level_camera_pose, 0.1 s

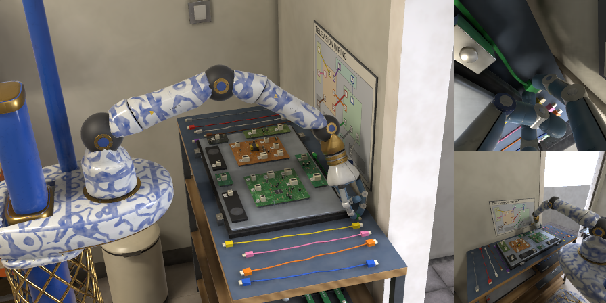R 293 1039 1472, 28 90 -34, 56 -44 -70, 21, tips 0 29 102, 10 5 149, -14 6 149. Base. Camera 1053, -3 49 87, 100 6 0
R573760618528590466556456430021t500500500i500500500m500500500 B500500500

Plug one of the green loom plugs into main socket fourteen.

R573760618528590467557457430006t500500499i490493495m507499498
